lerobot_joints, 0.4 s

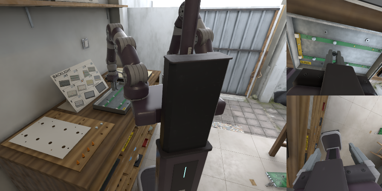R joints -17 28 2 135 0 15 18, 334 -103 152, 0 0 -100, 0 -100 0, 94. L joints 15 46 13 89 0 33 46, 484 305 94, -2 0 -100, 87 -49 -1, 15. Torso joints 764. Base. Camera -607 278 637, 85 -16 -50, -19 -98 -1
{"right_j1.pos": -17.3, "right_j2.pos": 27.5, "right_j3.pos": 2.3, "right_j4.pos": 135.3, "right_j5.pos": -0.3, "right_j6.pos": 15.0, "right_j7.pos": 17.6, "right_grip.pos": 100, "left_j1.pos": 15.2, "left_j2.pos": 46.2, "left_j3.pos": 12.7, "left_j4.pos": 89.1, "left_j5.pos": -0.4, "left_j6.pos": 32.8, "left_j7.pos": 46.0, "left_grip.pos": 16, "t1.pos": 764.0, "forward.pos": 0.0, "left.pos": 0.0, "turn_left.pos": 0.0}

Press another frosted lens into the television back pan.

{"right_j1.pos": -17.3, "right_j2.pos": 27.5, "right_j3.pos": 2.3, "right_j4.pos": 135.3, "right_j5.pos": -0.1, "right_j6.pos": 14.9, "right_j7.pos": 17.5, "right_grip.pos": 100, "left_j1.pos": 9.7, "left_j2.pos": 60.8, "left_j3.pos": 6.2, "left_j4.pos": 69.7, "left_j5.pos": 0.1, "left_j6.pos": 43.7, "left_j7.pos": 51.0, "left_grip.pos": 0, "t1.pos": 764.4, "forward.pos": 0.0, "left.pos": 0.0, "turn_left.pos": 0.0}
